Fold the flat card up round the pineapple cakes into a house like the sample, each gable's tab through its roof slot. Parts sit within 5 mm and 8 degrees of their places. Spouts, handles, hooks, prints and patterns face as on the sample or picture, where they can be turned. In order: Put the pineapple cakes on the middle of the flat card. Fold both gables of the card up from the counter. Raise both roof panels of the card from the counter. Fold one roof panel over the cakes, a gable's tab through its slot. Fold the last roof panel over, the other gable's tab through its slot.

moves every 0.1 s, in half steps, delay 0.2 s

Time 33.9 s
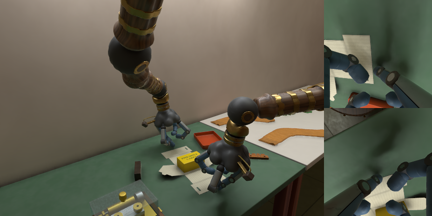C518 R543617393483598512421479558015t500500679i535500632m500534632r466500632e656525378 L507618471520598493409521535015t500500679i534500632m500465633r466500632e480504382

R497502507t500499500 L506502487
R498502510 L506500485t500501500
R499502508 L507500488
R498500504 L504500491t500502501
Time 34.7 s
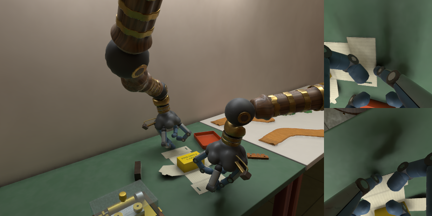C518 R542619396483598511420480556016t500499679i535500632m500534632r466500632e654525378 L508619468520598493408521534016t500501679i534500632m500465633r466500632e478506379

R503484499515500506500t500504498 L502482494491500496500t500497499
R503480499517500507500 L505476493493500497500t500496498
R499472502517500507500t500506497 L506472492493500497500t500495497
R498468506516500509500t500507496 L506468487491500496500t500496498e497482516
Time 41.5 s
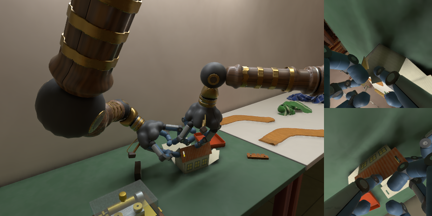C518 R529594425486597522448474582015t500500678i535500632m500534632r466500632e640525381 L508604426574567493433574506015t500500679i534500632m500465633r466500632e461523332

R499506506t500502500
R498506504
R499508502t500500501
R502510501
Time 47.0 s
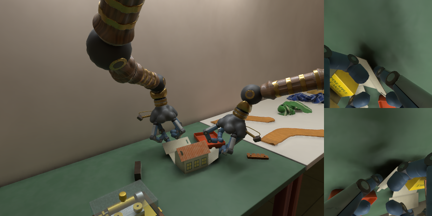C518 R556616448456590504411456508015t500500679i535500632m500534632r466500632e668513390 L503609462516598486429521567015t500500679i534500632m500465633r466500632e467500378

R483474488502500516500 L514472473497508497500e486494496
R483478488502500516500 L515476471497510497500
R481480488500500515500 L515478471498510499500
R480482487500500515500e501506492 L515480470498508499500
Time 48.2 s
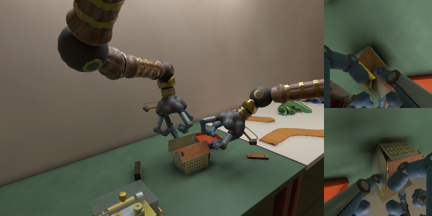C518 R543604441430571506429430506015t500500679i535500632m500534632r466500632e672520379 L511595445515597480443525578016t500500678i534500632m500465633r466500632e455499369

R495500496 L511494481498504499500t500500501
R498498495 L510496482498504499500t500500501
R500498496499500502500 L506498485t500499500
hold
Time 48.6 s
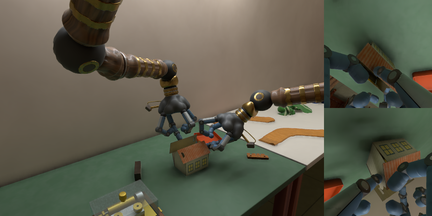C518 R540604440426567506433426506015t500500679i535500632m500534632r466500632e671522377 L514594440514597479446526580016t500500679i534500632m500465633r466500632e454500366

L502498496
hold
hold
L501498494
R499498497 L502500490500496500500t500501500
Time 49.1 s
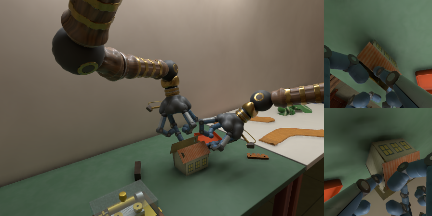C518 R540604440426567506433426506015t500500679i535500632m500534632r466500632e671522376 L514594439514597478447526581015t500499679i534500632m500465633r466500632e454500366

R498498495 L501500487500494500500
R498498495 L499500487500494500500
R497498497 L499500487500494500500
R497498497 L501502487500494500500
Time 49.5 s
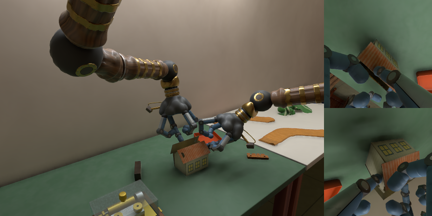C518 R540604440426567506433426506015t500500679i535500632m500534632r466500632e671522376 L515594437515596478445526579016t500500679i534500632m500465633r466500632e453501364

R498498495 L501502487500494500500e496500494
R498498495 L502502486500494500500t500499500
R497498497 L501502487500494500500
L504504491
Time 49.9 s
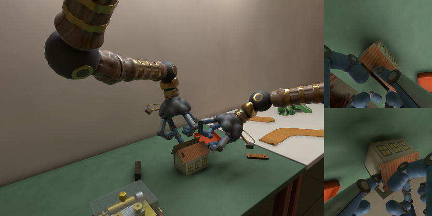C518 R539604439426567506433426506015t500500679i535500632m500534632r466500632e671523376 L514595435516596479441526576016t500500679i534500632m500465633r466500632e452502362

L505506493
L504508495
L502510496t500501501
R502498496 L501510498
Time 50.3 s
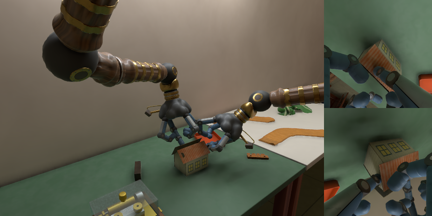C518 R539604439426567506433426506015t500500679i535500632m500534632r466500632e670523376 L515596433517596479439526575015t500499678i534500632m500465633r466500632e452503360

L501510498
L500508500t500499499
L500508500t500498499
L500508500t500499499
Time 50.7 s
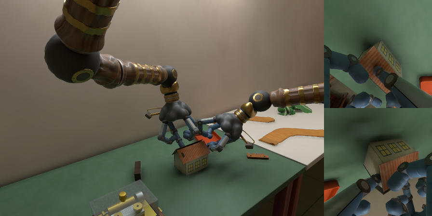C518 R539604439426567506433426506015t500500679i535500632m500534632r466500632e670523376 L515599433517596479440527575015t500499679i534500632m500465633r466500632e453504360

L501508498t500502501
Lt500502501
Rt500501499 Lt500504502
Lt500505502
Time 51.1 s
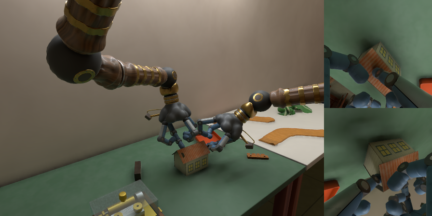C518 R539604439426567506433426506015t500500679i535500632m500534632r466500632e670523376 L514600434517596479440526575011t500496677i534500632m500465633r466500632e453504360

hold
Lt500507503
R509498504500496500500 L499494502
R521498511500490500500 L494484508t500504502
R530498515500488500500 L492474514
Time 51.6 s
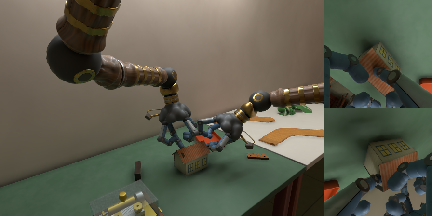C518 R539604439426567506433426506015t500500678i535500632m500534632r466500632e670523376 L515600434517596479440526575015t500500678i534500632m500465633r466500632e453504360

R532498516500488500500 L492470514t500498500
R534478517500490500500e515480522 L489458519
R536448518e531474520 L485442529t500498499
R541426522e543468516 L480424537
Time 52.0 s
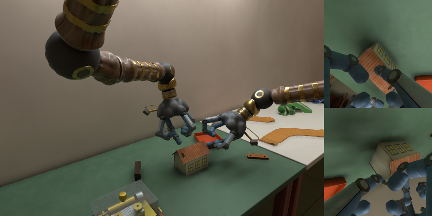C518 R545603443426567499433426500014t500500678i535500632m500534632r466500632e673519380 L512593438517596479440526575017t500501680i534500632m500465633r466500632e452501362

R544412523e547466516 L475412542
R544414523t500500501e544466515 L475414542
R539426521e536470513 L480426535
R525452513e519480511 L489452521
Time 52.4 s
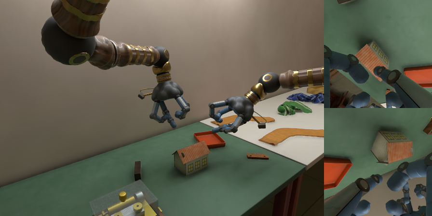C518 R554587448426567499433426499014t500500678i535500632m500534632r466500632e681514382 L507578446516597480439526575015t500500678i534500632m500465633r466500632e449495367

R510480502t500499500e504492506 L494480508
Rt500498501e497500503
Rt500499500
Rt500501499
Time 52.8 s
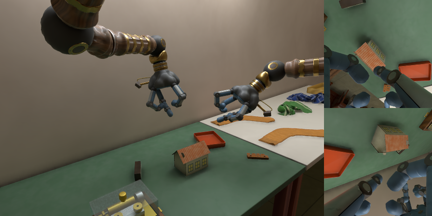C518 R558579450426567498433426499015t500500679i535500632m500534632r466500632e687509384 L505570450517596479440526575016t500500678i534500632m500465633r466500632e448489371

Rt500501499
hold
hold
hold
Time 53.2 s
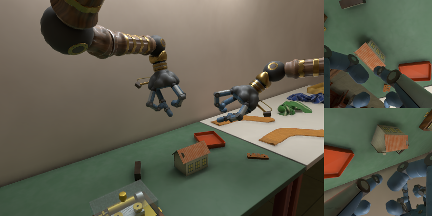C518 R558579450426567498433426499015t500500679i535500632m500534632r466500632e687509384 L505570450517596479440526575016t500500678i534500632m500465633r466500632e448489371

hold
hold
hold
hold
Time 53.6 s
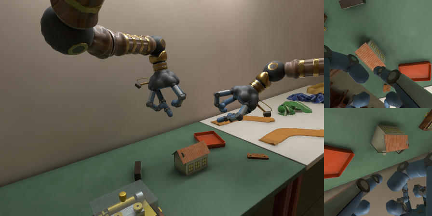C518 R558579450426567498433426499015t500500679i535500632m500534632r466500632e687510384 L505570450517596479440526575016t500500678i534500632m500465633r466500632e448489371

hold
hold
hold
hold
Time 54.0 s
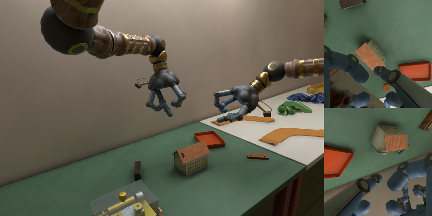C518 R558579450426567498433426499015t500500679i535500632m500534632r466500632e687510384 L505570450517596479440526575016t500500678i534500632m500465633r466500632e448489371

done
